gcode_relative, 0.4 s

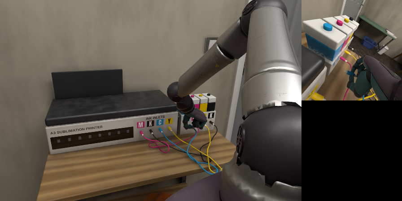R 547 -270 864, 18 -2 -98, -15 -99 -1, 0, tips 17 36 105, 19 56 107, 7 45 63, -10 42 56, -22 42 51. Base. Camera -62 277 1296, 82 -45 -35, -48 -88 2

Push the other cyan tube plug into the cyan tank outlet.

G91 G1 X11.8 Y-5.2 Z-17.0 A-0.4 B0.0 C-0.8 S0.0
